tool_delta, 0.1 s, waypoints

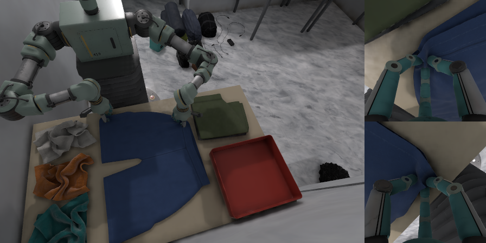R -367 881 459, 1 100 0, -27 1 96, 13, tips 0 -25 147, 10 5 147, -7 3 148. L 37 879 433, 0 100 0, 27 0 -96, 13, tips 0 13 147, 13 -7 147, -14 -8 148. Base. Camera 897, 4 90 44, 100 -5 0

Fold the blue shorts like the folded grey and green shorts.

R501500503499500500487t500512495i484492491m517491489 L501499504500500501488t500496498i492504498m505503497
